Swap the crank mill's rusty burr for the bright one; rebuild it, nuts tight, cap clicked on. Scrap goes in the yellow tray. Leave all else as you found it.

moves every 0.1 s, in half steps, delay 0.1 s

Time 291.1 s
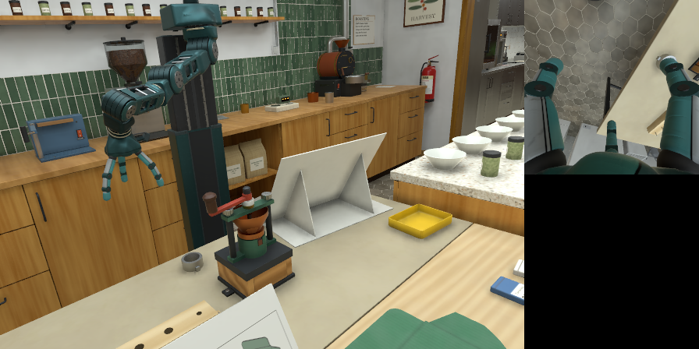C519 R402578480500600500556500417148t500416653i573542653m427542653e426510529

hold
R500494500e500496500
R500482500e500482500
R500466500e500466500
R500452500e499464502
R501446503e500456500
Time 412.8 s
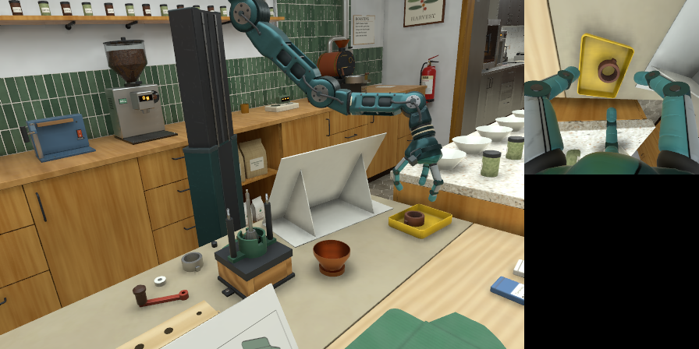C519 R606595490496599514468485594079t500445653i539522653m461522653e545531526

R427432512494508499500t500510500
R417426514493508500500
R413422516493510500500t500508499i487493497m513492497
R414422518493510500500t500502500i500500499m501500500
R416420519493510500500t500506499i496497499m505497499
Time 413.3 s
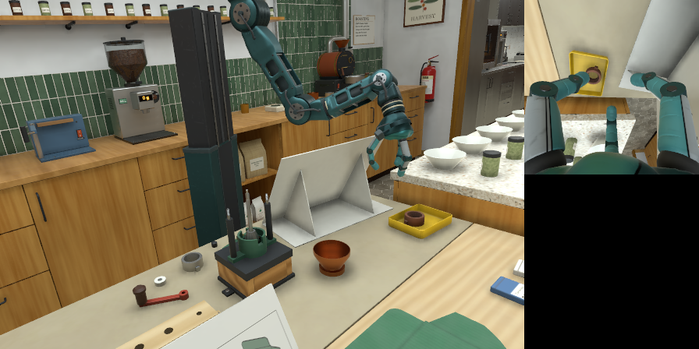C519 R588578493499600508475492597061t500456652i531518651m469518651e529543533

R417422521493510500500t500501500i506504501m494504501
R419422522493510500500
R423424524491508501500
R429430525490506499500
R441442522489504497500
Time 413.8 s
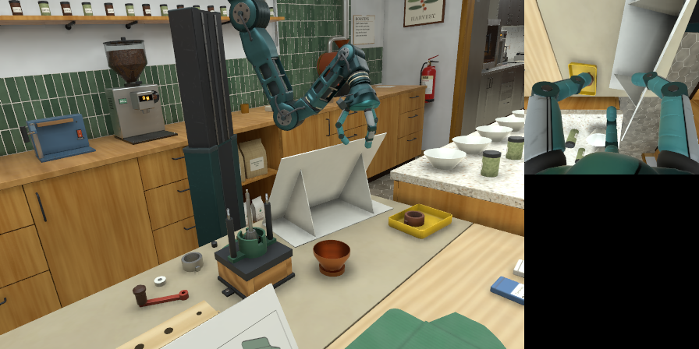C519 R568558499502600500483501598069t500457652i537521652m463521652e521546537

R458458516488500496500
R476474510491498496500
R489490505
hold
hold
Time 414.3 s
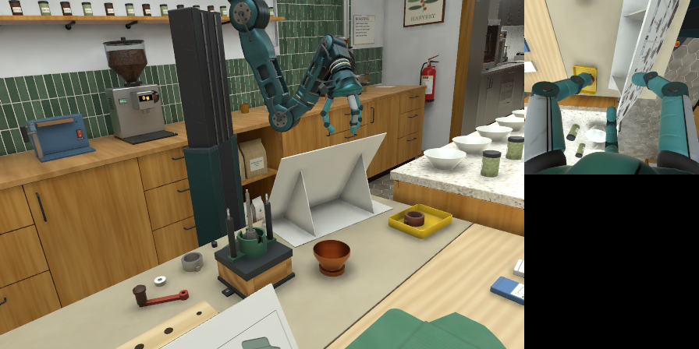C519 R562552501505600493482507598069t500457652i537522652m463522652e518548539

hold
B498500496
B492500485
B484500470
B475501457
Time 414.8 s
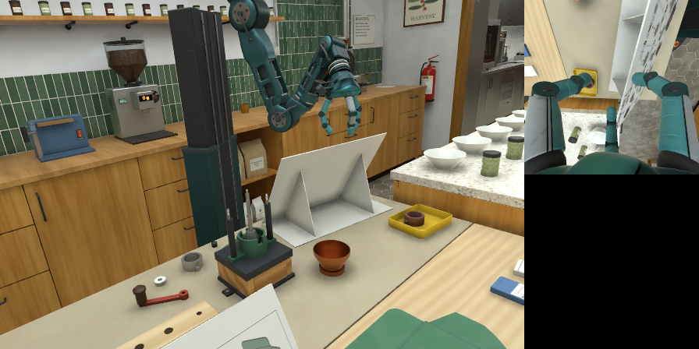C519 R557553497504600493488507599069t500457652i537522652m463522652e515548538

B468501447
R491496502 B464501440
B462502435
B462502433
B464501437
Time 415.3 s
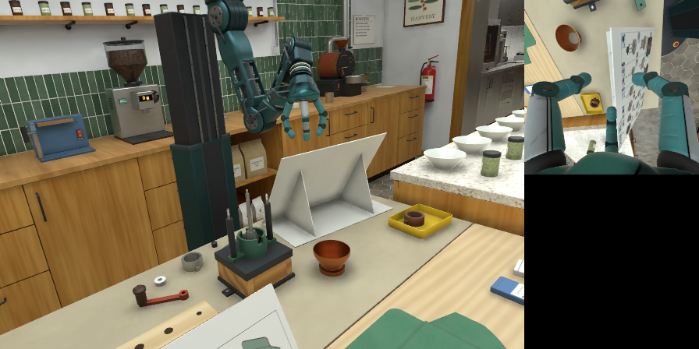C519 R523552489503600493511507599069t500457652i537522652m463522652e493547538

B470501446
B476500457
B484500471
B493499487
R507502497 B500499490
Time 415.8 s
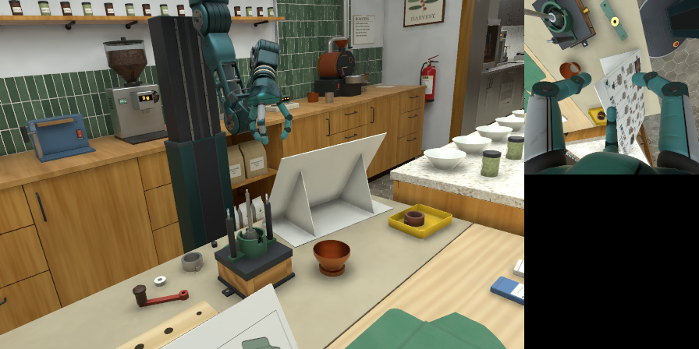C519 R503552489502600492525507597069t500457652i537522652m463522652e480548541

B504499482
B507499467
B509499454
B511499443
R497500498 B513499434
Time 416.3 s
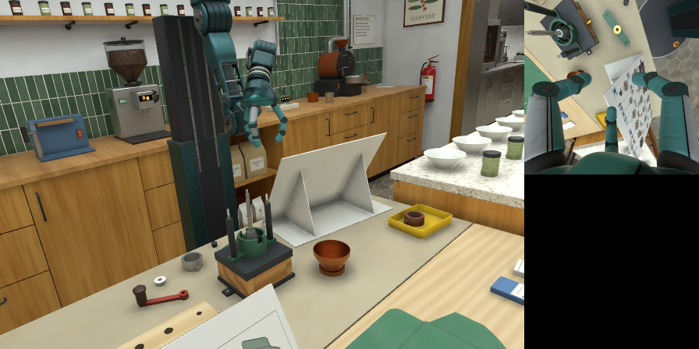C519 R496552480500600492536507593069t500457652i537522652m463522652e479547535

R498500499500502500500 B515498427
B516498422
R501500498 B516498418
B516498418
B516498419
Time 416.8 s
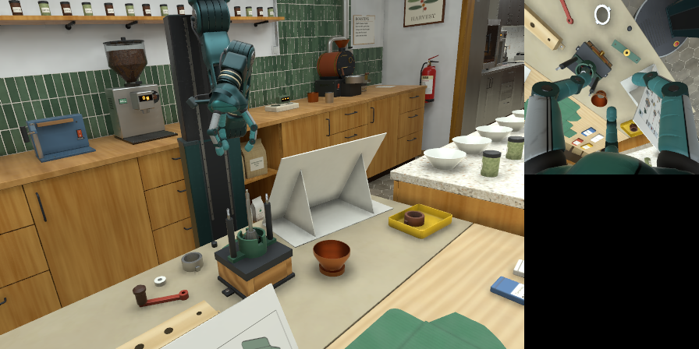C519 R473552465498600492560507579069t500457652i537522652m463522652e472547522

B516498424
B515498430
B513499438
R502500500 B511499448
B508499458
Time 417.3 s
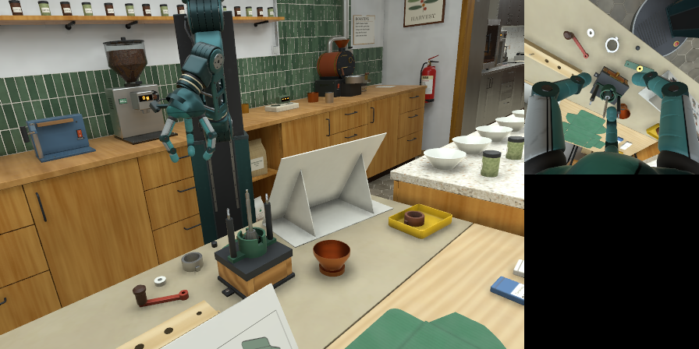C519 R451552456496600493578507563069t500457652i537522652m463522652e463547513

B506499471
B503499484
R504500502500498500500
hold
hold
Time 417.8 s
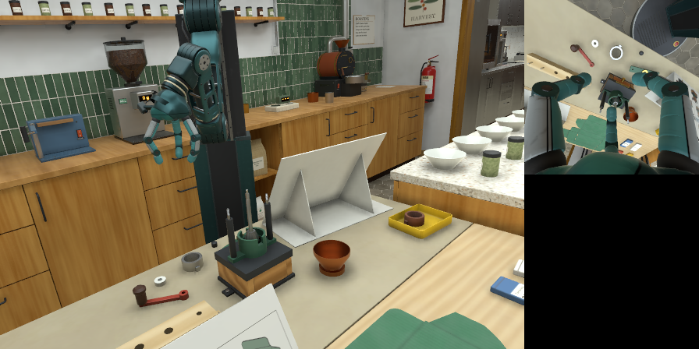C519 R446552456496600493580507559069t500457652i537522652m463522652e461547511

hold
R498500500
hold
hold
hold
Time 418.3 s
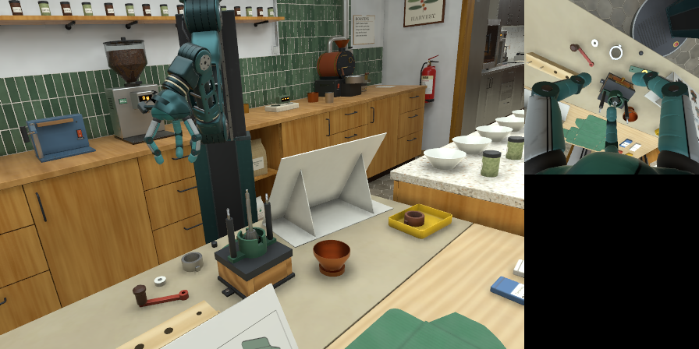C519 R446552456496600493580507559069t500457652i537522652m463522652e461547511

R500514500500498500500 B500500500
R500532500500496500500
R498556500502490500500
R498576500502486498500
R498592500502482498500
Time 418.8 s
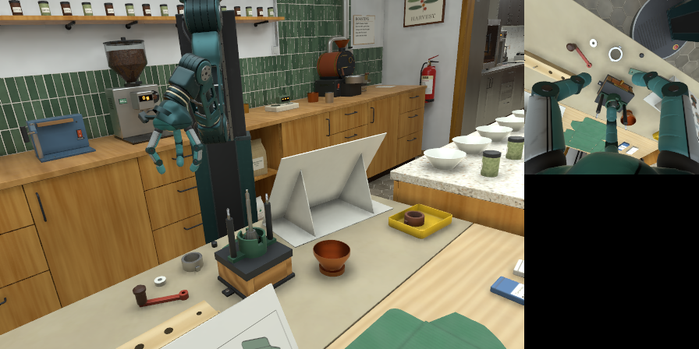C519 R445563455497600494577506564069t500457652i537522652m463522652e461550520

R498602500502478498500
R498606498502474500500
R498608498502474500500
R498608498502474500500
R498608498502472498500
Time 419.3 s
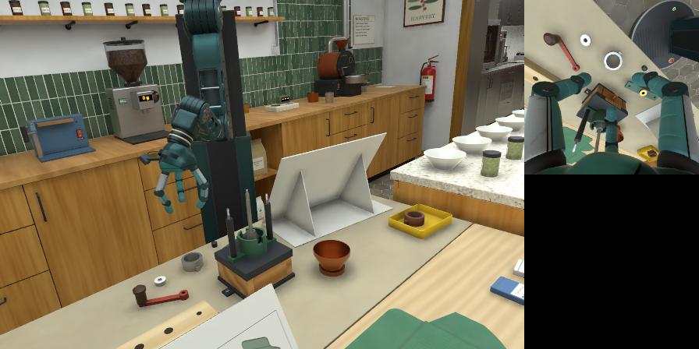C519 R445590455499600497561503579069t500457652i537522652m463522652e461551534

R498608500502474500500
R498606500502476500500
R498600500502480500500
R498590498500484500500
R500570498
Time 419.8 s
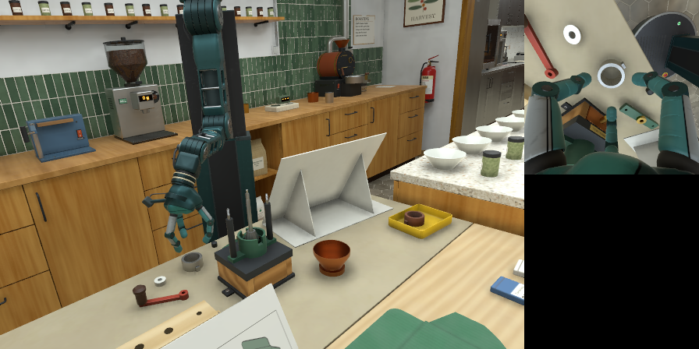C519 R445616455500600500545500589069t500457652i537522652m463522652e461551536

R500550500
R500534500
R500524500500500500500
R500512500
hold
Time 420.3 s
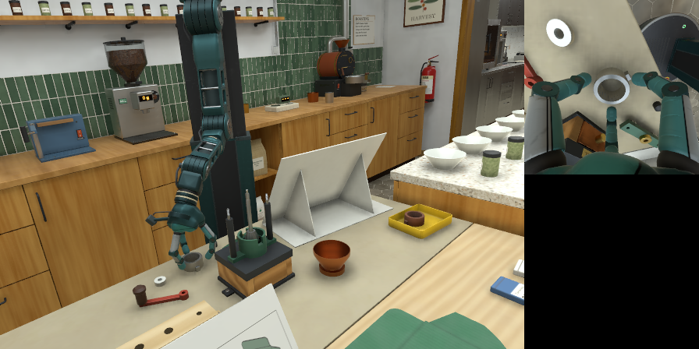C519 R445625455500600500544500590069t500457652i537522652m463522652e460551535

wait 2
R500500500t500505500i496498500m504498500
hold
Rt500505500i496498500m504498500
Rt500505500i496498500m504498500
Rt500505500i496498500m504498500
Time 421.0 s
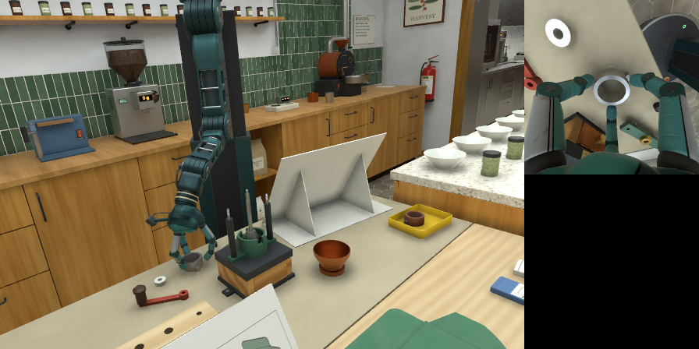C519 R445625455500600500544500590059t500463652i533519652m467519652e460551535

Rt500505500i496498500m504498500
Rt500499500i501500500m504498500
Rm504498500
Rt500505499i495497499m504498499
Rt500512497i487492496m511494496
Rt500517495i480489493m518490493
Rt500517494i480488492m519489492
R500492500
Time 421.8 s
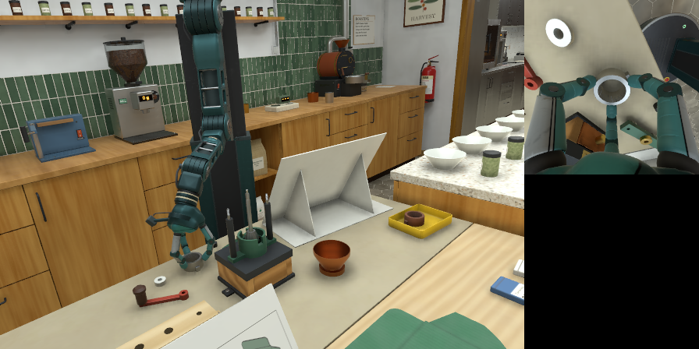C519 R445625455500600500544500590052t500465652i531518652m471517652e460551535

R500480500
R502456498
R506434495500498500500
R513414489
R523402484500496500500
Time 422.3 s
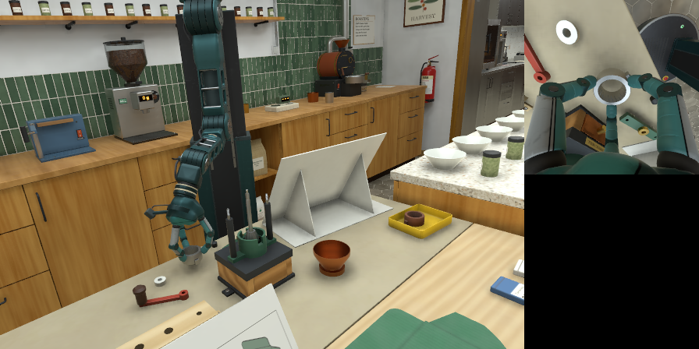C519 R445615455500600500543500590052t500466652i531518652m471516652e461551536

R532398477
R540400474500496500500
R545404469500496500500
R551406469
R555408468500496500500
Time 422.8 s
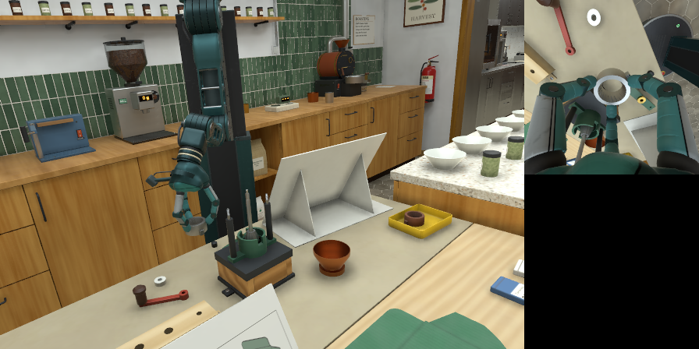C519 R454591449500600499540501592052t500466652i531518652m471516652e461551527

R559412470
R566414471502496500500
R570418473502496498500
R574422475500496498500
R576428478500496500500
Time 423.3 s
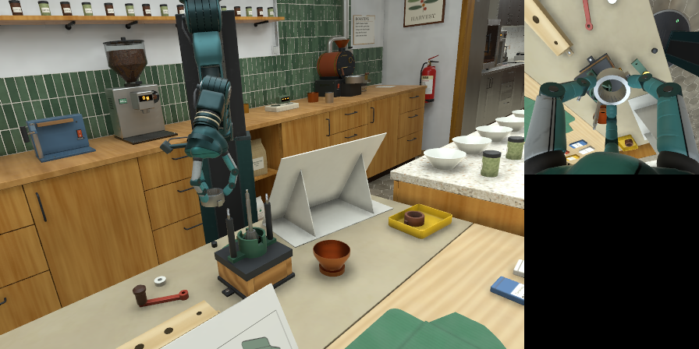C519 R471569441500600500537500593052t500466652i531518652m472516652e467547510

R577438482i480490493
R571452487i480490493
R557474490500498498500i479490493
R538498494i479490493
R518510498i479490493
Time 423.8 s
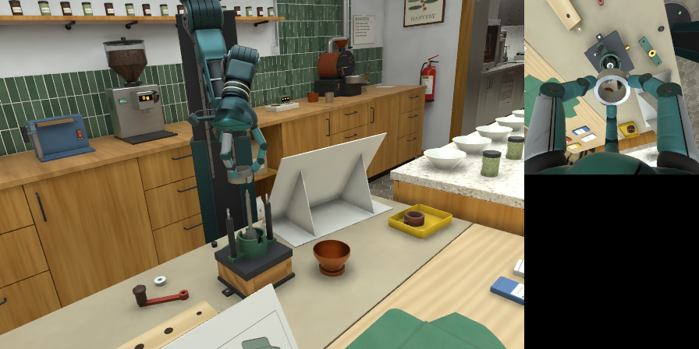C519 R489558437500600500535500594052t500466652i531518652m471516652e475542501

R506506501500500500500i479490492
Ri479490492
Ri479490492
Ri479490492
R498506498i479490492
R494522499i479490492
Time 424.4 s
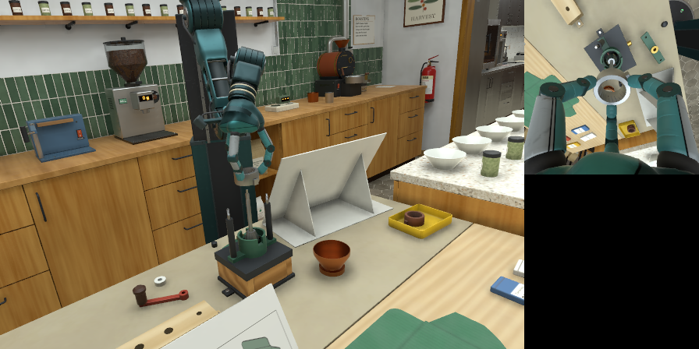C519 R490560437500600500535501594052t500466652i531518652m471516652e475543502

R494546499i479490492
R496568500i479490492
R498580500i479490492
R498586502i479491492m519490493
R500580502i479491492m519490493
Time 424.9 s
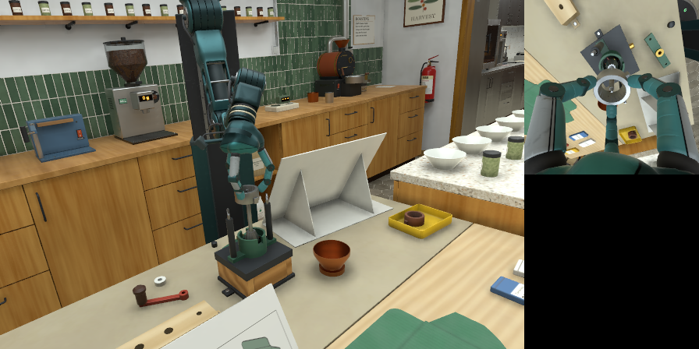C519 R489575437500600500535500594052t500466652i531518652m472516652e472546509

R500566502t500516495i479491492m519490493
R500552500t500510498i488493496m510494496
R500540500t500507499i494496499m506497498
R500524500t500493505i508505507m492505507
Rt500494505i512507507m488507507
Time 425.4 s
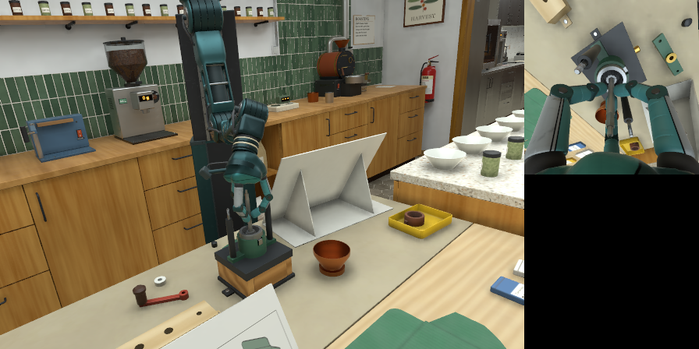C519 R489589437500600500535500594008t500485647i510506645m491505645e470547513

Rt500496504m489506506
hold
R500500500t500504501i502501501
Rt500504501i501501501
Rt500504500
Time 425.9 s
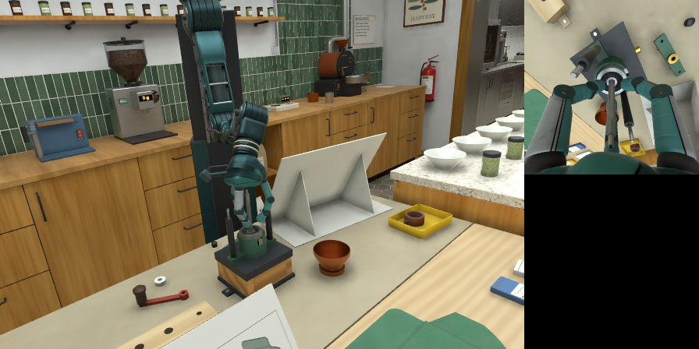C519 R489590437500600500535500594028t500482653i522513652m480512652e470547513

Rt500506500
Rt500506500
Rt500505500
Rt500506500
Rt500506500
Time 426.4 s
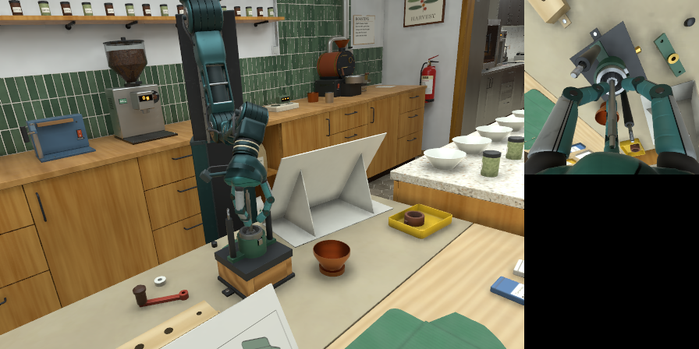C519 R489590437500600500535501594024t500489653i523513653m480512652e470547513

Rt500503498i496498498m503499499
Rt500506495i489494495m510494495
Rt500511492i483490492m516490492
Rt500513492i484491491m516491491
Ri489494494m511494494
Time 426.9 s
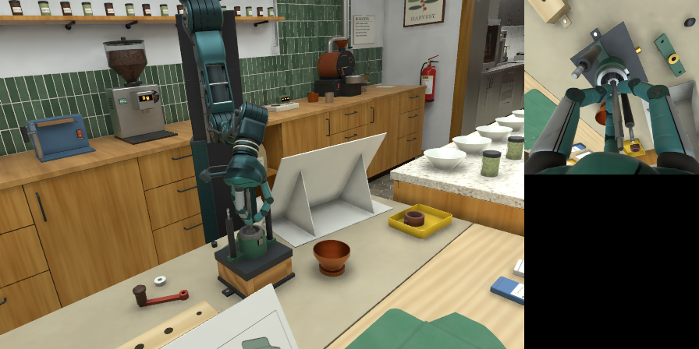C519 R489590437500600500535500594004t500495649i512507648m489506648e470547513

Rt500510495i490494495m508495496
Rt500505498i495497498m504498498
R500500502t500499500i500500501m499500500
Ri501501500
R500500502t500498500m499501500
R502498502t500498499i502501499m498501500
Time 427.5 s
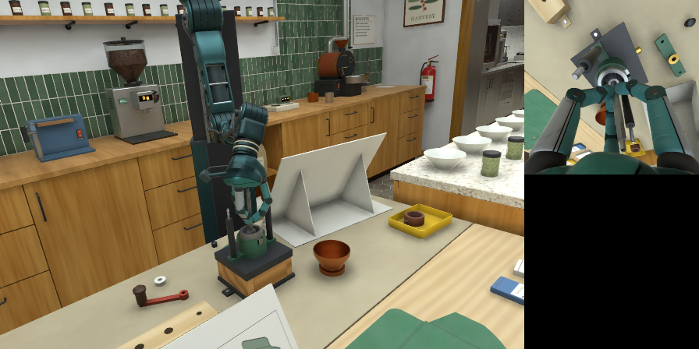C519 R489590437500600500535501594007t500494650i514508649m489507648e470547513

Rt500497500i502501500m497502500
Rt500484501i510506502m490506502
R500498500t500473501i516509503m483510503
Rt500472501i520512503m479512504
Rt500478501i521512502m479512503
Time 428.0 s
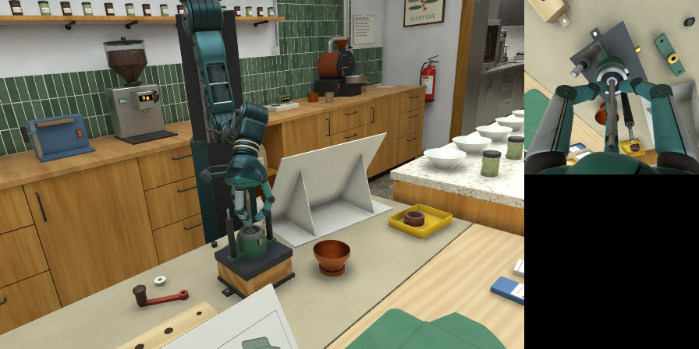C519 R489590437500600500535500594039t500472651i525514651m477513650e470547513

Rt500488501
Ri507504501m493504501
Rm499501500
R500488500t500494500i504503500m495503500
R500472500t500488500i509505500m491505500
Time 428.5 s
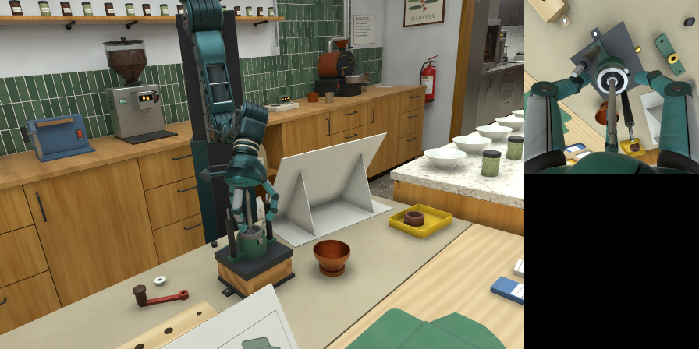C519 R489589437500600500535500594076t500455652i542524653m460523653e470547513

R500444500t500484500i513508500m486508500
R500420500t500487500
R500408500i505503500
R500412500
R508432499
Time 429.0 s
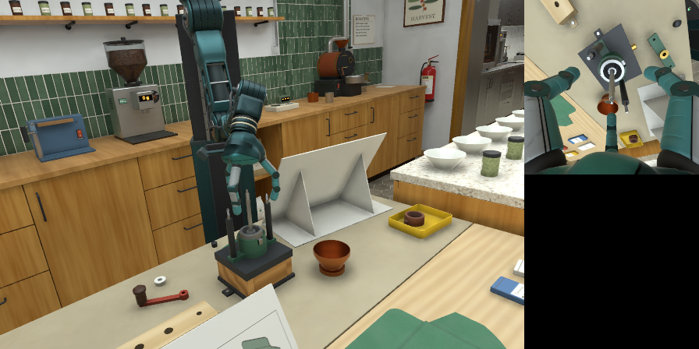C519 R489570437500600499535501594107t500438652i554531653m446531653e473545507

R522456496
R544482496
R568504493
R586524496
R594538499
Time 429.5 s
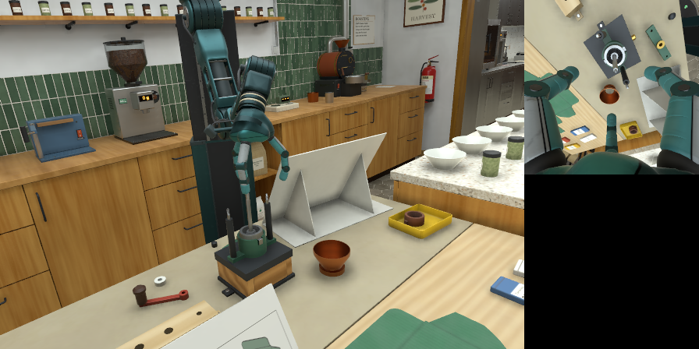C519 R499565436500600500535500594108t500438652i554531653m446531653e480542502

R595548503500498500500
R591556507
R587560510
R584566514
R578572514
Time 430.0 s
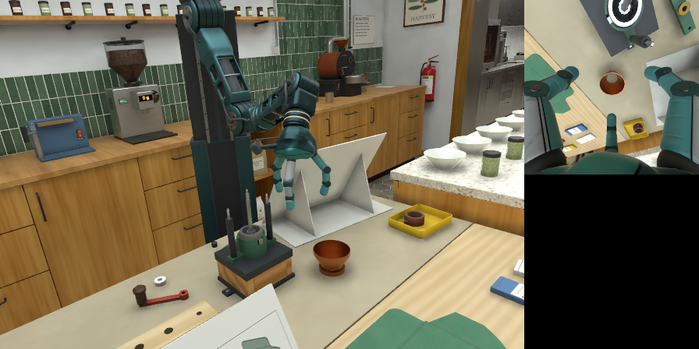C519 R523579437499600500534500594108t500438652i554531653m446531653e490539503

R568580517
R556582515
R539580512500498498500
R523566508
R510548503
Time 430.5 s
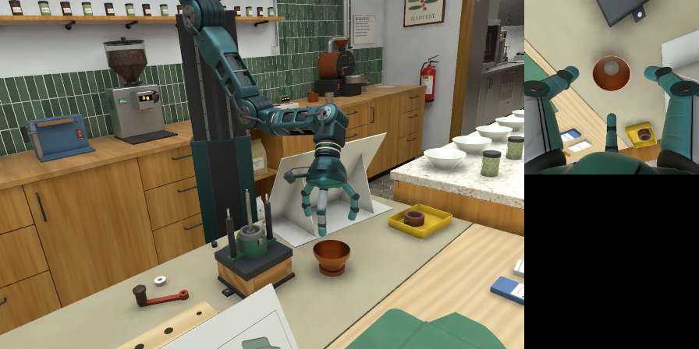C519 R538601441499600500533500594108t500438652i554531653m446531653e496536503

R504528500
R500512500
hold
hold
R500502500
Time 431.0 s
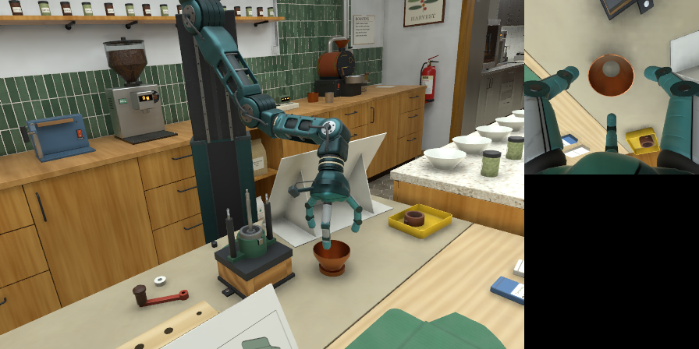C519 R538605441500600500533500594108t500438652i554531653m446531653e497535502

R500516500
R500530500
R500544498
R502550498
R500544498
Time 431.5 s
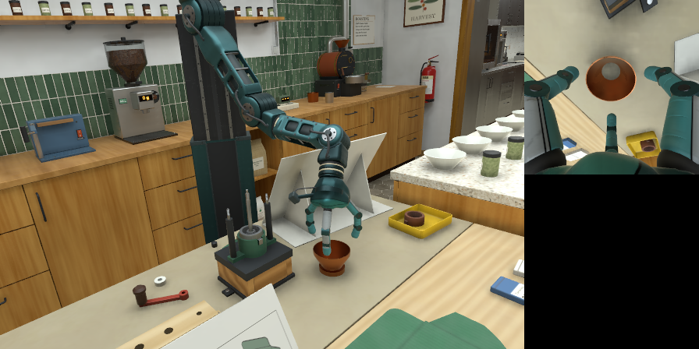C519 R538612441500600500533500594108t500438652i554531653m446531653e499533500

R500530500
R500516500
hold
hold
hold
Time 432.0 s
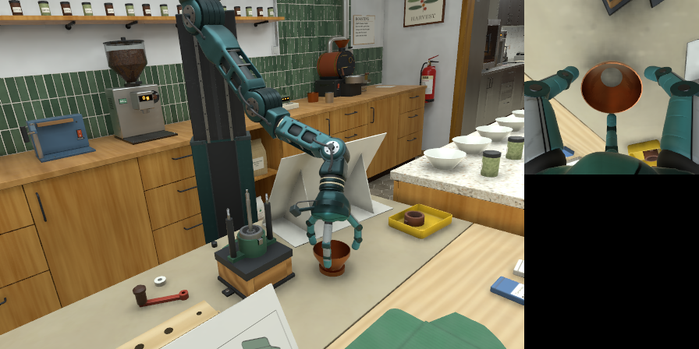C519 R539617441500600500533500594108t500438652i554531653m446531653e501531498

Rt500507500i496498500m504498500
hold
Rt500505500i496498500m504498500
Ri496498500m504498500
Ri496498500m504498500
Rt500501500i496498500m504498500
